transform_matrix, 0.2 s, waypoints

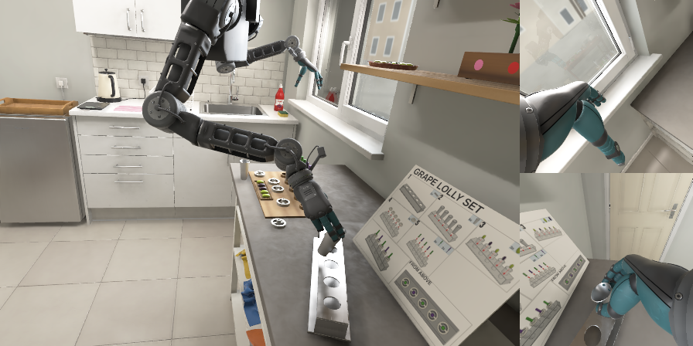R 443 -488 144, 55 12 -83, 21 -98 0, 35, tips 15 21 124, 24 73 125, 6 71 125, -10 43 56. L 323 499 384, 0 0 -100, -100 0 0, 96, tips 15 12 123, 21 -106 124, 4 -106 125, -13 -107 122. Base. Camera 334 -1195 553, -12 92 -37, 98 16 8
right matrix: 0.808 0.213 0.549 0.443 0.179 -0.977 0.116 -0.488 0.561 0.005 -0.828 0.144; gripper: 0.035; thumb: 0.015 0.021 0.124; index: 0.024 0.073 0.125; middle: 0.006 0.071 0.125; ring: -0.010 0.043 0.056
left matrix: -0.001 -1.000 0.000 0.323 -1.000 0.001 -0.001 0.499 0.001 0.000 -1.000 0.384; gripper: 0.096; thumb: 0.015 0.012 0.123; index: 0.021 -0.106 0.124; middle: 0.004 -0.106 0.125; ring: -0.013 -0.107 0.122
base: 0.000 0.000 0.000

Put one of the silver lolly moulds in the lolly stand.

right matrix: 0.705 0.221 0.674 0.442 0.162 -0.975 0.151 -0.518 0.691 0.003 -0.723 0.148; gripper: 0.021; thumb: 0.016 0.038 0.120; index: 0.023 0.063 0.123; middle: 0.006 0.063 0.123
left matrix: -0.001 -1.000 0.001 0.323 -1.000 0.001 0.000 0.499 0.000 -0.001 -1.000 0.384
